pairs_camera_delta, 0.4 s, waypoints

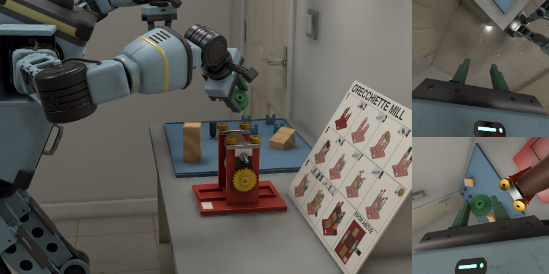R 77 -92 1452, 38 47 80, -30 88 -37, 47. L -154 -320 2109, 1 96 29, -83 17 -53, 47. Base. Camera 543, -1 -96 -28

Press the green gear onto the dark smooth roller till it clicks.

R: position x=+8 y=+38 z=-140 rotation rx=+9.8 ry=+5.5 rz=+18.0 grip=-10 | L: position x=+0 y=+0 z=+0 | base forward=+0 left=+0 turn_left=+0.0
